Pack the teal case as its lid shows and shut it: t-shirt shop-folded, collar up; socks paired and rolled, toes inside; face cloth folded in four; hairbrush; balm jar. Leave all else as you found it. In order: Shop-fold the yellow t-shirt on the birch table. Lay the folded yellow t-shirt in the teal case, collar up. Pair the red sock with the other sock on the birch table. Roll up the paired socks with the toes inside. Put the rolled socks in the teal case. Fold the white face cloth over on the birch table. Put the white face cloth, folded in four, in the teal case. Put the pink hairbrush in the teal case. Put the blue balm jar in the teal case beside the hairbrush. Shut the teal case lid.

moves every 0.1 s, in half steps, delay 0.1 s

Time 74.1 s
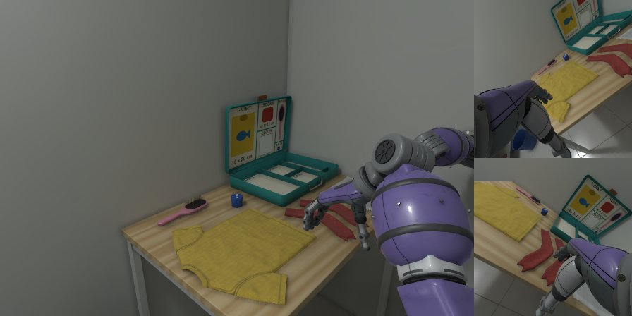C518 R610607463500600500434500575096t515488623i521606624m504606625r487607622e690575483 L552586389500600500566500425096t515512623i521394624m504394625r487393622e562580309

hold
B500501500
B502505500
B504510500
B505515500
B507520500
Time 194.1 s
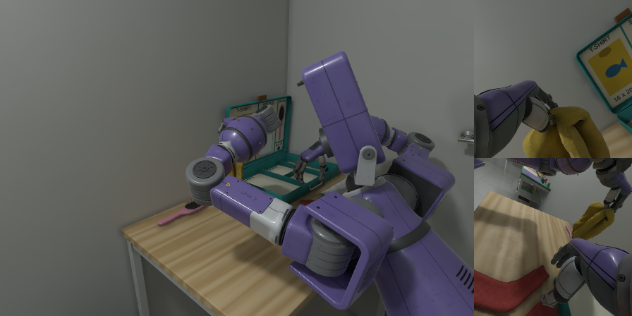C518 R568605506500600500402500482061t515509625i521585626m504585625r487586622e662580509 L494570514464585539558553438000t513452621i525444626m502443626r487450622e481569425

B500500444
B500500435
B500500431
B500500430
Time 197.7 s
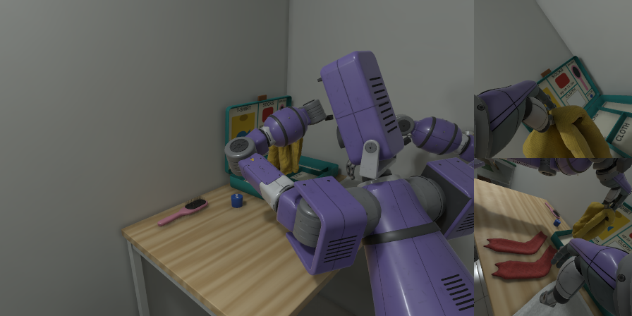C518 R616605508500600500403500523061t515509625i521585626m504585625r487586622e703580473 L551570547482585550529553420000t511452620i522443626m502442626r487450622e504569470

R509498496 L478500527502490501500
R509498496500502500500 L477500529502490501500
R509498496 L474502529502488501500
R509498496500502500500 L472502533502488501500
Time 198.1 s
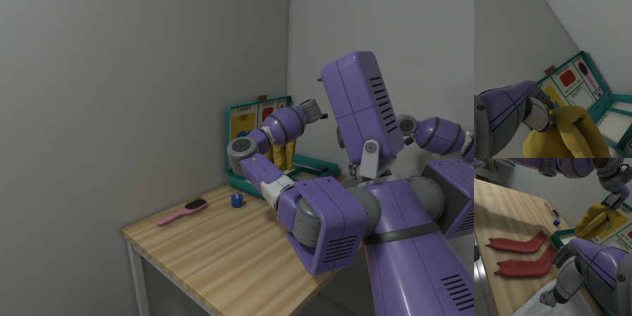C518 R619605507500600500403500525061t515509625i521585626m504585625r487586622e704581470 L545570554477584549535554423000t511452620i522443626m502442626r487450622e506570471

R509498496 L471504535500486500500
R512498495500502500500 L469504536500486500500
R512498495500502500500 L469504536502486501500e515494505
R512498495500502500500 L466504537504486502500
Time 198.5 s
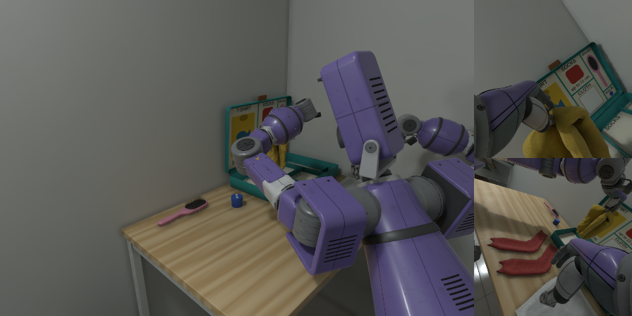C518 R620604506500600500403500526061t515509625i521585626m504585625r487586622e705581469 L540571560473584546542554427000t511452620i522443626m502442626r487450622e509570473

R512498495500504500500 L464504540504486502500
R512498495 L463508542502486501500
R513498493498502499500 L462512544502488501500m503514493
R514498494498502499500 L461514541502488501500
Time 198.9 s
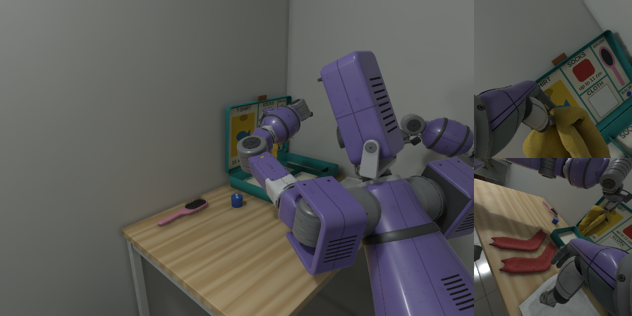C518 R623604505500600500404500528061t515509625i521585626m504585625r487586622e707582465 L531572570467584544550555433000t511452620i522443626m502442626r487450622e515570476

R512498495500502500500 L465516538504488502500
R511496496 L470516534503490504500
R511496496500502500500 L474518529501490503500
R509498496500504500500 L479518523502490501500
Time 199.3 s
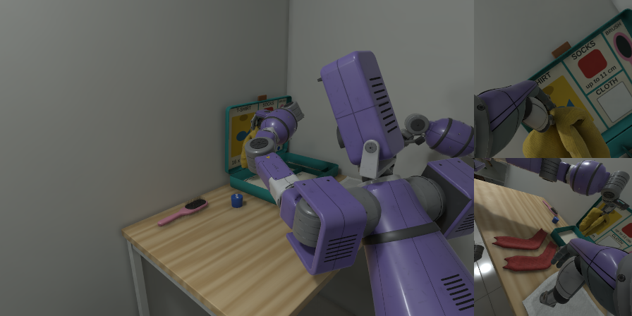C518 R626603503500600500404500530061t515509625i521585626m504585625r487586622e708583463 L523576578462583542554556438000t511452620i522443626m503441627r487450622e521572478

R510498494 L485520517504492502500
R509498496 L489524513502496501500
R509498496500502500500 L491530509
R508500497 L494534508
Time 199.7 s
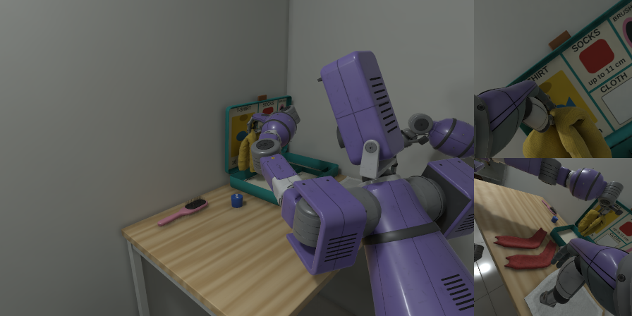C518 R628603502500600500405500531061t515509625i521585626m504585625r487586622e709584461 L520581581460582541557557441000t511452620i522443626m503441627r487450622e524575479

R506500496 L497532505e494512499
R504500497 L499522502
hold
L498500499500498500500
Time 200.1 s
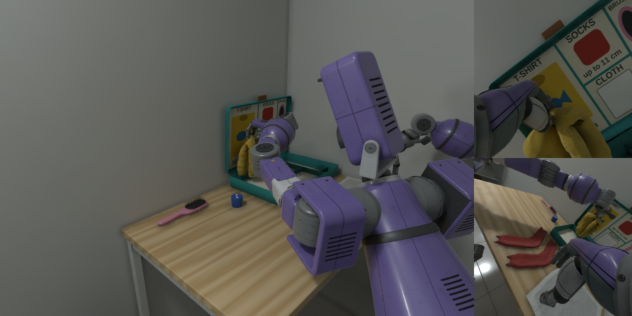C518 R629603502500600500405500532061t515509625i521585626m504585625r487586622e709584460 L520586582460582541557557441000t511452620i522443626m503441627r487450622e523576479

hold
hold
hold
hold
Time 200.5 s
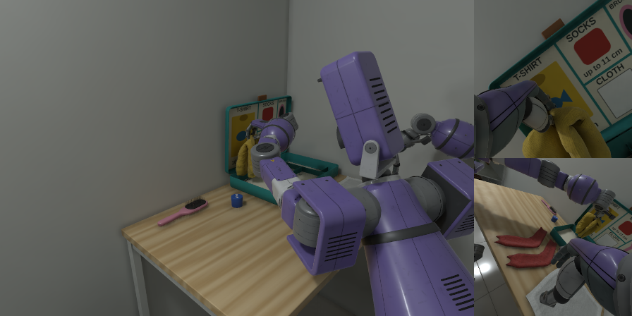C518 R629603502500600500405500532061t515509625i521585626m504585625r487586622e709584460 L519587582460582541557557441000t511452620i522443626m503441627r487450622e523576480

hold
hold
hold
hold
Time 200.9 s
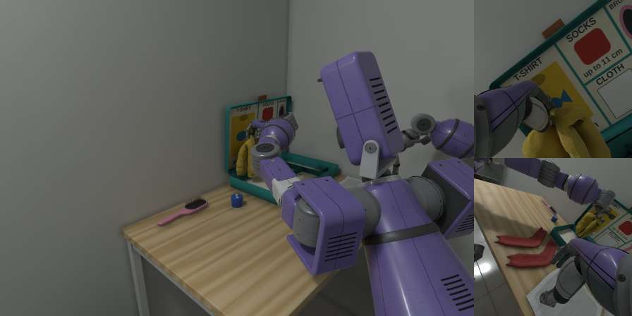C518 R629603502500600500405500532061t515509625i521585626m504585625r487586622e709584460 L519587582460582541557557441000t511452620i522443626m503441627r487450622e523576479

hold
hold
hold
hold
